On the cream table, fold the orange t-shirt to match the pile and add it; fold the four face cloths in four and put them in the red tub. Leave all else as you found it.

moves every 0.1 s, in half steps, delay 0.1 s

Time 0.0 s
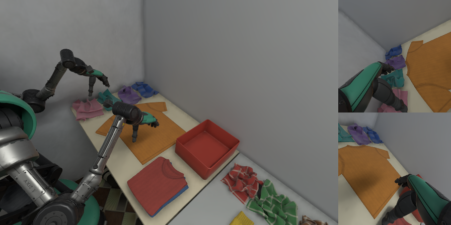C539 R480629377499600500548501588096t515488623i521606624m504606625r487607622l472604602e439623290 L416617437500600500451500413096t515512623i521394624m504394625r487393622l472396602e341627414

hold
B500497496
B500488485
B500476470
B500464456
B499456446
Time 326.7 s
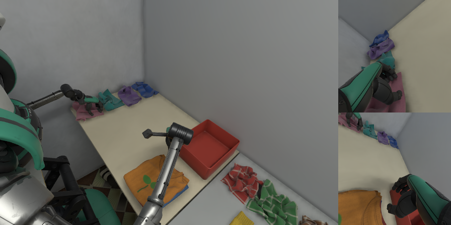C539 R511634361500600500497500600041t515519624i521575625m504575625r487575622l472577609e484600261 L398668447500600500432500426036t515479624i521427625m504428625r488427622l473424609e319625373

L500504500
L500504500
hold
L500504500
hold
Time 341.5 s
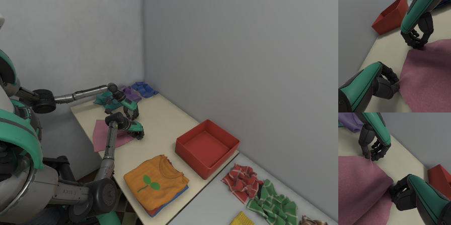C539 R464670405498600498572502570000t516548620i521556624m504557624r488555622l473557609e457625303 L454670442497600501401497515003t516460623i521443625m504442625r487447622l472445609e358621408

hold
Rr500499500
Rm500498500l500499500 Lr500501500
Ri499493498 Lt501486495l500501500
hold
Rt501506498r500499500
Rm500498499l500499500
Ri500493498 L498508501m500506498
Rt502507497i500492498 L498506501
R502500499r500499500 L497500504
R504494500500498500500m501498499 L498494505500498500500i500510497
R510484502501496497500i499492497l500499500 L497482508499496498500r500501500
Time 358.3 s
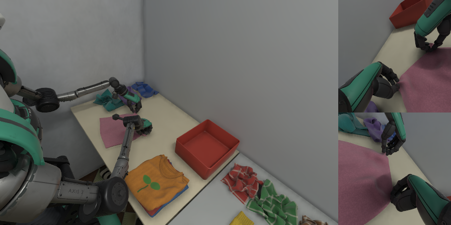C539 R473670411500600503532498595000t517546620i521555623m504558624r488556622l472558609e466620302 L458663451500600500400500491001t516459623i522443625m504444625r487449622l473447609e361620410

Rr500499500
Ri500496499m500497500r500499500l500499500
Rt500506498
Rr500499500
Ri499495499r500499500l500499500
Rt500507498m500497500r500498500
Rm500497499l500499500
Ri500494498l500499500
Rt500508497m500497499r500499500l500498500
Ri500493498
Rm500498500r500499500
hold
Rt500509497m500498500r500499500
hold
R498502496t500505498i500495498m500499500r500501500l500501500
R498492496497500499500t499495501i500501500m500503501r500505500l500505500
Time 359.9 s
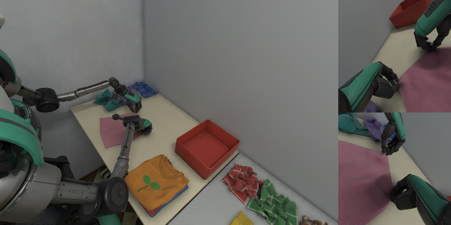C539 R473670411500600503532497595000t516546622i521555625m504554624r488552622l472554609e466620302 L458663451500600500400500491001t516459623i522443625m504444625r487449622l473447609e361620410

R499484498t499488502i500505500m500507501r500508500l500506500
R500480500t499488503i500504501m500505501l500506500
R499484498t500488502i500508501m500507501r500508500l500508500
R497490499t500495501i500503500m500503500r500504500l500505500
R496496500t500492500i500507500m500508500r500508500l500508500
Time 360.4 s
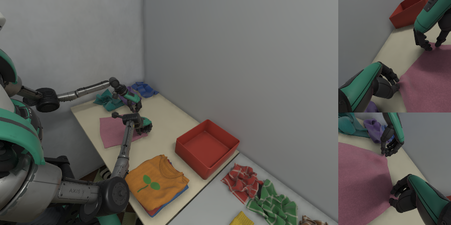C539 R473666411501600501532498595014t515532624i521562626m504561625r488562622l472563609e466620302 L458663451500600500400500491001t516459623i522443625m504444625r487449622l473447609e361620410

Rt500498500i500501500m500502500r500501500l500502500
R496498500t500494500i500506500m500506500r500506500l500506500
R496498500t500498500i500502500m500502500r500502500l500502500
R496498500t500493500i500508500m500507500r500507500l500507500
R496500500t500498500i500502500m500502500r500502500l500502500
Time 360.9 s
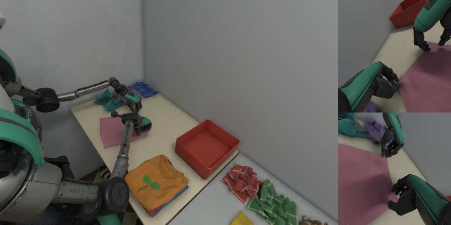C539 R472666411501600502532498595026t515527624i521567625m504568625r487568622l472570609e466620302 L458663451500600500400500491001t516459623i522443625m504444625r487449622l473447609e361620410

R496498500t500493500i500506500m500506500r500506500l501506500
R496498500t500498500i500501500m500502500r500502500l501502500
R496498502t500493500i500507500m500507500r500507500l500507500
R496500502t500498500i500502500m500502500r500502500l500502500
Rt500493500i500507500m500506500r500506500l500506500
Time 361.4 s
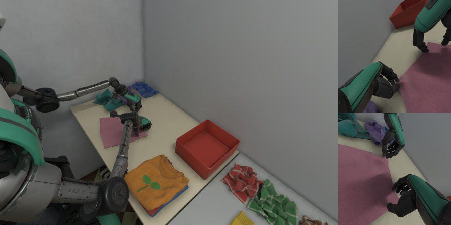C539 R471666411501600501532498595041t515519624i521575625m504575625r487576622l472578609e466620302 L458663451500600500400500491001t516459623i522443625m504444625r487449622l473447609e361620410

R497500499t500494500i500506500m500505500r500505500l500506500
Ri500505500r500505500l500505500
hold
hold
hold
hold
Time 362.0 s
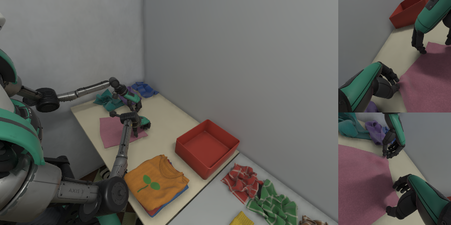C539 R471666411501600501532498595053t515513624i521581625m504581625r487582622l472584609e466620302 L458663451500600500400500491001t516459623i522443625m504444625r487449622l473447609e361620410

R500504500 L501500497
R498508501 L499502494
R496512500 L500502491
R497512499 L498502492
L500502496
R500502500
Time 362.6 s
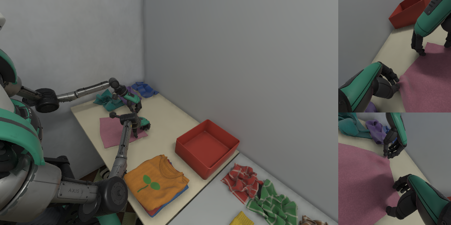C539 R470668411501600501532499595053t515513624i521581625m504581625r487582622l472584609e465621302 L458664450500600500400500491001t516459623i522443625m504444625r487449622l473447609e361621409

hold
L500498500
hold
R500502500
R500504500
R499506498
R499508498
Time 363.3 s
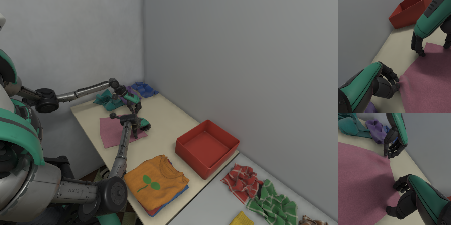C539 R470669411501600501532498595053t515513624i521581625m504581625r487582622l472584609e465621302 L458664450500600500400500491001t516459623i522443625m504444625r487449622l473447609e361621409

R500508500
R500510500
Rt501499500
hold
Rm501501500
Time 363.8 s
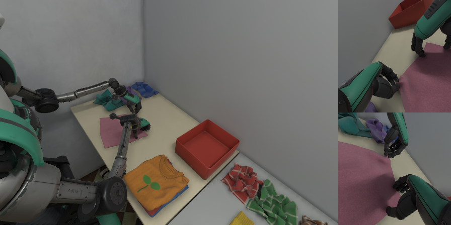C539 R470669411501600502532498595054t514512624i521581625m504581625r487582622l472584609e464621302 L458664450500600500400500491001t516459623i522443625m504444625r487449622l473447609e361621409

hold
R499510498
Rm500501500
hold
Rt501502501i500499500m500498500r500498500l500498500
Rt501507500i500496500r500494500l500494500
Rt502515499i500493500m500496500
R501508497t502521497i500490499m500495499
Rt502519497i500490499m500494499r500496500l500497500
Rt501510498m500494499r500494500l500495500
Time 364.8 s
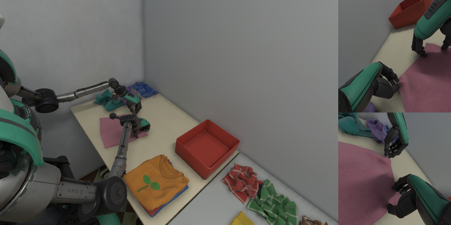C539 R470669411501600501532498595033t516527623i521573625m504577625r487576622l472578609e464621302 L458664450500600500400500491001t516459623i522443625m504444625r487449622l473447609e361621409

Rt500502500m500496500r500494500l500494500
R501508497t499496501i500499500m500499500r500498500l500497500
Rt499490502i500503500m500502501r500503500l500502500
Rt499486502i500506501m500503501r500506500l500505500
Rt499487502i500506501l500505500
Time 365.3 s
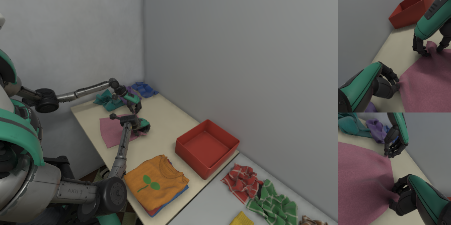C539 R470670411501600502532498595027t516529622i521570624m504573624r487572622l472574610e464621302 L458663450500600500400500491001t516459623i522443625m504444625r487449622l473447609e361621409

Rt499487502i500506501m499503501
R501510497t500489502i500505501
Rt500490502
Rt500496501i500501500r500498500l500499500
R500510496t501506499i500496499m500498499r500494500l500494500
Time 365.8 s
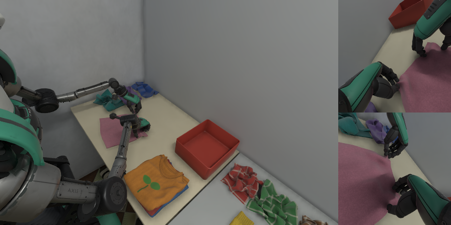C539 R470669412501600502532498595043t515518625i521577626m504576625r487576622l472578610e464621303 L458663450500600500400500491001t516459623i522443625m504444625r487449622l473447609e361621409

Rt501513498i500493499m501496499
Rt502519496i500490498m501495499
Rt502517496i500491498m500496499
Rt501512497i500493499m500495499r500497500l500497500
Ri500495500m500496500r500496500l500496500
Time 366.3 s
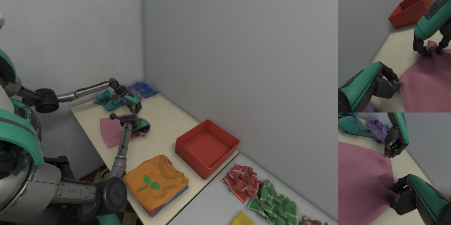C539 R470670411501600502532498595015t517538620i521566623m504570624r487570622l472571610e464621302 L458664450500600500400500491001t516459623i522443625m504444625r487449622l473447609e361621409

Rt500502500r500496500
R501508497t499498502m500498501r500496500l500497500
Rt499495503i500500501r500497500l500497500
Rt499494503i500501501r500497500
R501510497i500501501r500497500l501497500
Rt500495501
Rt500494502i500502501r500500499l500499500
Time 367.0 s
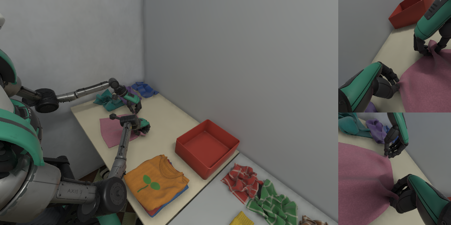C539 R470670411501600502532498595013t516536622i521563624m504566624r487562622l473564610e464621302 L458663450500600500400500491001t516459623i522443625m504444625r487449622l473447609e361621409

Rt499491502i500503501m500501501r500504500l500504500
R500510496t499490502i500504501r500506500l500506500
R500510496t499490502i500505501m500502501r500505500
R501510497t499490502i500505501r500503500
R501510497i500503501m500500501r500499500l500499500
R501510497
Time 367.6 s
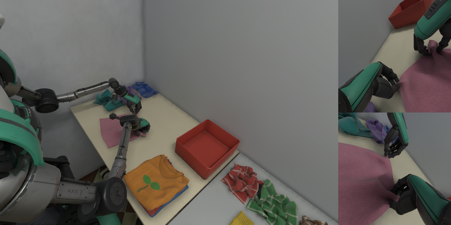C539 R470669411501600502532498595021t515530624i521566625m504567625r487568622l473570610e464621302 L458663450500600500400500491001t516459623i522443625m504444625r487449622l473447609e361621409

Rt500497501i500499500m500498500r500497500l500497500
Rt501502500i500498500r500495500l500494500
R500508496t501510498i500495499m500497499r500495500
Rt502517495i500491497m500496498
R501510497t502517494i500491497m500495498r500498500
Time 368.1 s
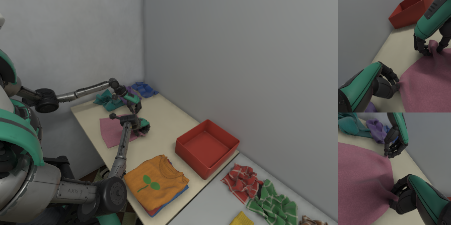C539 R470669411501600502532498595010t515537622i521562624m504564625r487561622l472563610e464621302 L458664450500600500400500491001t516459623i522443625m504444625r487449622l473447609e361621409

R502508499t501511496r500498500l500499500
hold
Rl500499500
R501508497i500495499m500498500l500499500
hold
R501510497r500499500
Rm500498500l500499500
Ri499495499
Rt501508498i499494499
Rt501509497l500499500
R501510497m500497500r500499500
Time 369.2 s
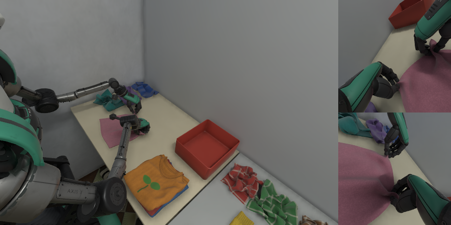C539 R470670411501600502532497595004t516541622i521560624m504560624r487558622l472560610e464621302 L458663450500600500400500491001t516459623i522443625m504444625r487449622l473447609e361621409

Rt501510496i500493498m500497499r500498500l500498500
R501510497
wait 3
R501508497
hold
R501510497
hold
hold
R502504499 L501500502
R505498502496500500500 L499498503
R512490505 L500496504
R516480510496500502500 L499494507
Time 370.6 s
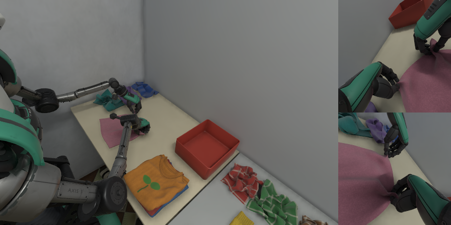C539 R471669412501600501532499595003t516541622i521560624m504559624r488557622l472559610e465621303 L458663450500600500400500491001t516459623i522443625m504444625r487449622l473447609e361621409

R518476513496500502500 L499494507
R519476515 L500494509499498498500
R520484517 L501494511
R524488522502498499500 L505496515499498498500
R529490528504498498500 L510496520500498496500
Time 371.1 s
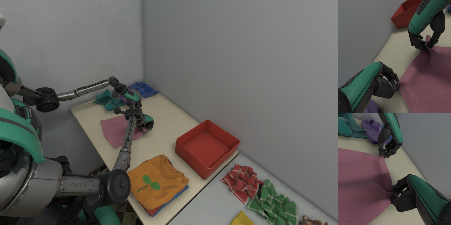C539 R476664416500600499532501595003t516541622i521560624m504559624r488557622l472559610e467617308 L458662453501600500401501490001t516459623i522443625m504444625r487449622l473447609e362620410

R533490530505498497500 L513496522502496495500
R535492534508496498500 L515496526501494493500
R535494534508496498500 L516496528501494493500
R535496534508498498500 L518498527503496492500
R534496532507498496500 L520498526503496492500
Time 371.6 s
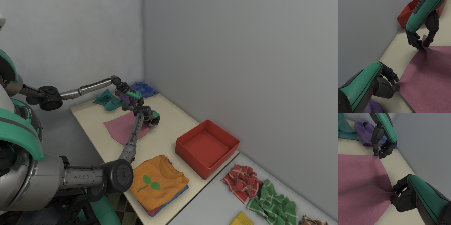C539 R485663424501600505529495596003t516541622i521560624m504559624r488557622l472559610e468613315 L463661459506600501401506486001t516459623i522443625m504444625r487449622l473447609e366618412

R535500530509500496500 L521500525502498490500
R533500530510500497500 L524500526502498490500
R535500530512500496500 L527500527502498490500
R533498530512500496500 L528500529502498490500
R533500526512500496500 L527500527503498487500
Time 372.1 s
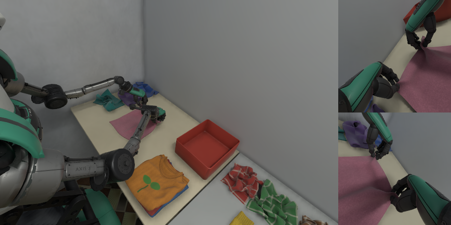C539 R494663432504599513528487595003t516542621i521560625m504559624r488557622l472559610e467609321 L469661466514599502402515484001t516459623i522443625m504444625r487449622l473447609e372615413

R528500524510500497500 L523498524504498489500
R521500516507500496500 L515500517503498492500
R513498512505500497500 L513498512
R507500505 L507500505501500497500
hold
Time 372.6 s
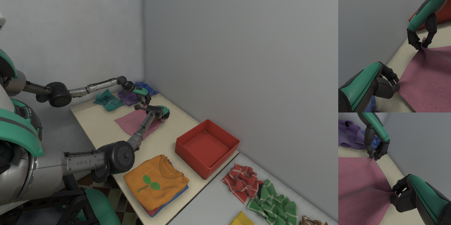C539 R498663437506598518528481594003t516542621i521560625m504560624r488557622l472559610e467606325 L474661470520598503404521484001t516459623i522443626m504444625r487449622l473447609e376613414

hold
L497500499
hold
L501500502
R500498500502500499500 L510498506499500498500
R500498500504500498500 L517498512
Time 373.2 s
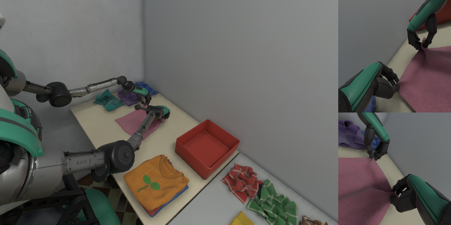C539 R498663437506598519528480594003t516542621i521560625m504560624r488557622l472559610e467606325 L474661471521598504404521484001t516459623i522443626m504444625r487449622l473447609e377613414

R503498501504502500500 L523498515501500497500
R502496499504502500500 L523498515501500497500
R500494500506500499500 L521500512500500496500
R497492499505500497500 L511496508500500496500
R496490497504500498500 L499490498502500495500
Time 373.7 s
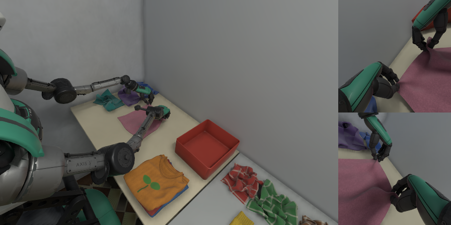C539 R499662437507597523528476593003t516542621i521560625m504560624r488557622l472559610e467608323 L479661474523597503404524484001t516459623i522443626m504444625r487449622l473447609e383608415

R492484493504500498500 L487480491
R489482487 L476474483501500497500
R486482485504500500500 L471470478501500497500
R486482485 L470472475500500496500
R485484483504500500500 L467474474500500496500
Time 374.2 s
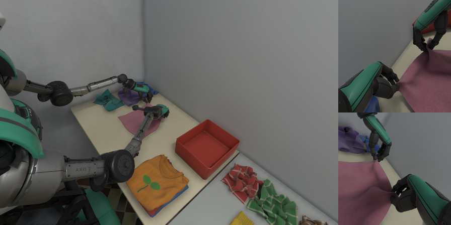C539 R496658435508596526528473592003t516542621i521560625m504560624r488557622l472559610e468612317 L475656471526596504405527484001t516459623i522443626m504444625r487449622l473447609e373615413

R482484482505500497500 L466478472500500496500
R480490478507500496500 L462484470501500493500
R478490478508500498500 L461486466502502490500
R477492476510500497500e500520460 L459488467502502490500
R474494475510498497500m500497499e497520459 L459492467501500488500
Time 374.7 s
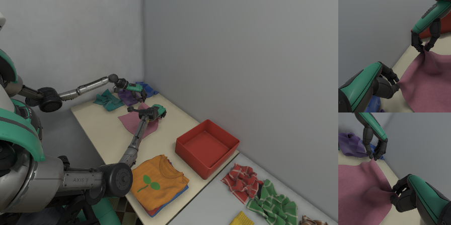C539 R492655430510595531528467590003t516542621i521560625m504560624r488557622l472559610e467617309 L466651463533594506407533485001t516459623i522443626m504444625r487449622l473447609e359621408

R476498474512498496500 L459498467501500488500
R477502476512500496500 L459504462501500488500
R476508474513500496500t501509497 L457510463503500487500
R474512475513500496500 L457518463502500486500
R477514476514500497500i499492497 L459520467502502486500
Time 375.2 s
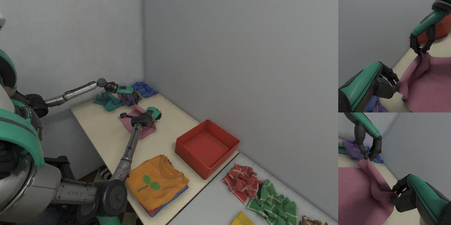C539 R486655424513590541526457586002t516543621i521560625m504560624r488557622l472559610e462623298 L456651454542590507411543485001t516459623i522443626m504444625r487449622l473447609e345626399

R479514479513500498500t501509497i499491497r500499500 L463522471501502488500
R482516482512500496500l500499500 L470522475501500488500
R484516486512500496500 L476522478501500488500
R485516487510500497500m501496499 L479524479502500490500
R485516487510500497500 L482524482502500490500m500505498
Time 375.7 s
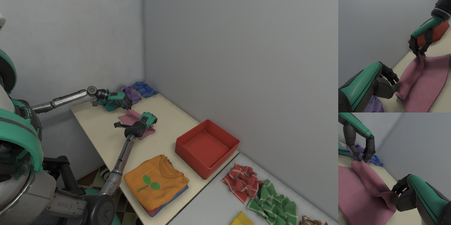C539 R481659420515585551525447581002t516543621i521561625m503560625r488556622l472558610e455628292 L448657448552585508416553486001t516459623i522442626m504444625r487449622l473447609e336628391

R488514490507500496500 L486522485502500490500
R492512493505500497500t501509497i500490497 L489516492
R496506497504500498500 L493510495
Rr500499500 L497504499499500498500i499511496
R500500500i499489496m500495498l500499500
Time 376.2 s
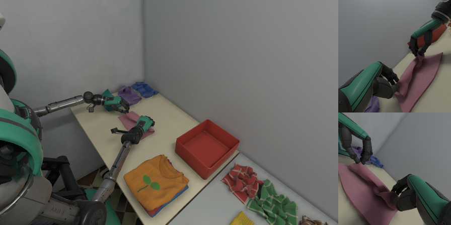C539 R479661418517582555523443578002t516544622i522561625m504560625r488556622l472558610e451630290 L445661445556582509419557486001t516459623i522442626m504444625r487449622l473447609e334628387

Rt501509496
hold
R500498500 L502496499
R504492504498500501500 L506488504499500503500
R510484511495500503500 L514476511501500506500
R518474518491500504500 L526462521500500509500
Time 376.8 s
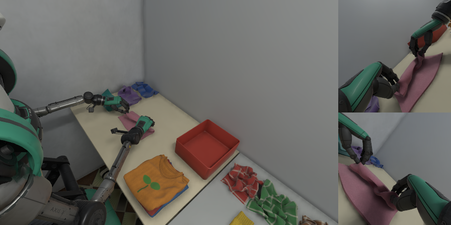C539 R479660419517582554524443579002t516543621i521561625m504560625r488555622l472557609e453629291 L446659445556582509419557486001t516459623i522442626m504444625r487449622l473447609e334628389

R523470524488500504500 L536452527499500512500e536494540
R529470526487500504500i499489497 L540452531498502514500e545492545
R529476528487500504500 L541462533496502515500
R529484526487500504500t501510496 L539476534498500514500
R527490527487500504500t501511496r500499500 L541486533498498514500
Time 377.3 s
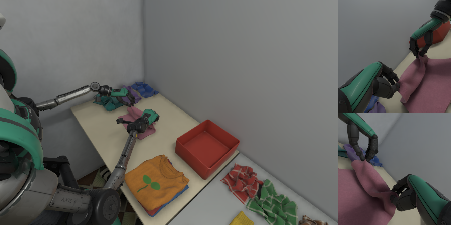C539 R485654425513588545526453584002t516543622i521560626m504559625r488555622l472557609e463623299 L455650453546588507413547486001t516459623i522443626m504444625r487449622l473447609e345626400

R527494527487500504500 L542494535498498514500
R527496527487500504500 L546496538498500514500
R524498526488500504500m500495498l500499500 L543496537497500513500
R522498522488500504500 L539496534499500512500
R521502519490500503500i500489496 L536502531498500510500
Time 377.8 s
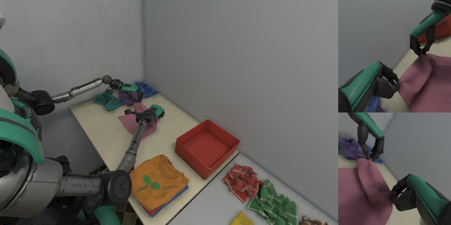C539 R492654431510593535527464589002t516542622i521560626m504559625r488554622l472556610e468616310 L465649462535593505408536485001t516459623i522443626m504444625r487449622l473447609e360621409

R518506518490500503500 L535508530500500509500
R517514516490500503500 L534518528500500509500
R514516515490500503500 L533526526500500509500r500501500
R513520513492500502500 L531530522498498510500
R511518513494500501500 L528528520499498507500
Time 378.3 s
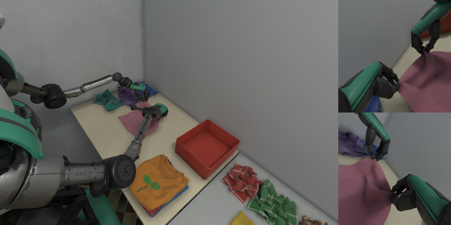C539 R496657435507596526528473592001t516542622i522560625m503558625r488554622l472556609e469610318 L474653469527596504405527485001t516459623i522443626m504444625r487449622l473447609e373614414

R508516507496500500500t501512495 L521522514500500504500
R504510504 L512514510
R502502499 L501500502
R498492496 L492486493
R494484492504500500500 L482472487503500496500
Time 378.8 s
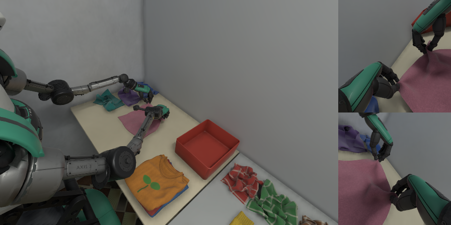C539 R498660436507597524528475593001t516542622i522560625m503558625r488554622l472556609e469609320 L477657471524597504404525485001t516459623i522443626m504444625r487449622l473447609e377612415

R490480489506500499500 L476466483501500493500
R489480487508500498500e508512471 L471466481500500491500
R487480488510500497500e508512471 L471470477500500491500
R488488486510500497500 L469478473502500490500
R486490485510500497500 L467486474502500490500
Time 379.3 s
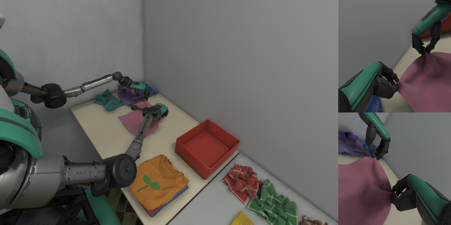C539 R495655434509595530527469591001t516542622i522560625m503558625r488554622l472556609e470612314 L471649467530595505406531485001t516459623i522443626m504444625r487449622l473447609e365618412

R485492483512500496500 L463490471501500488500
R484492481513500496500 L462490470502500486500
R483496479513500496500 L462494468502500486500
R484496481513500496500 L462496470503500487500
R483502484513500496500 L466504472503502487500
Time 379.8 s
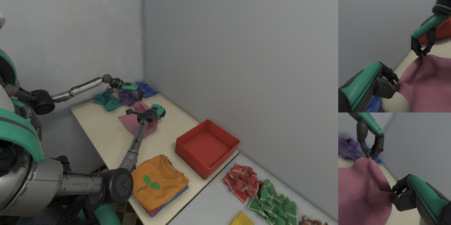C539 R491653430512591540526458587001t516543622i522560625m503558625r488554622l472556609e467618305 L462647459541591507410541485001t516459623i522443626m504444625r487449622l473447609e352623405

R483504484513500496500 L470510475502502486500
R485510483513500496500 L470518475502500486500
R486512485513500496500 L471522477502500486500e467516461
R488514486512500496500 L475526477501500488500
R489512487512500496500 L479526481501500488500
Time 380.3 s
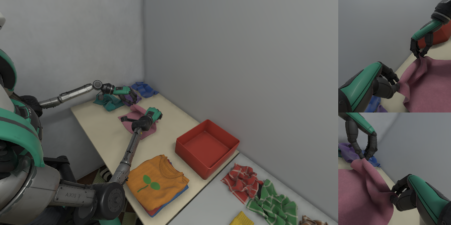C539 R488655426515585550525448581001t516543622i522560626m503558625r488554622l472556609e461624298 L455650453552585509416552487001t516459623i522443626m504444625r487449622l473447609e342627396

R490514489510500497500 L481526485502500490500
R491516491510500497500 L483526488502500490500
R492518493508500498500 L486526489500502491500
R493518495508500498500 L487526488501502493500
R496512497 L491522491502500495500
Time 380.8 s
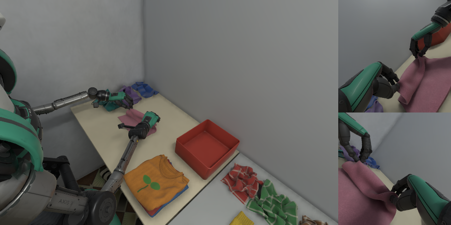C539 R486659424517580557523441577001t516543622i522560626m503558625r488554622l472556609e456627295 L451656450559580509421559487001t516459623i522443626m504444625r487449622l473447609e339629391

R496510497504500498500 L493516495
L496508497501500497500
hold
L500500500
hold
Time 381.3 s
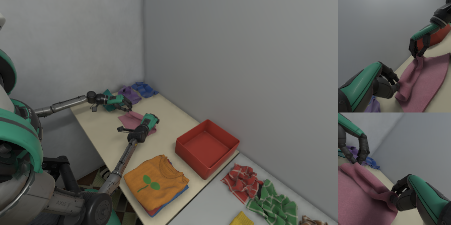C539 R485660424518579559523439576001t516543622i522560626m503558625r488554622l472556609e454628295 L450659449561579510422561488001t516459623i522443626m504444625r487449622l473447609e339629389

hold
R498496496 L496492497
R494492492 L493486495
R489488487 L489478492
R487484487 L487476488497500499500
R488484490 L488474490
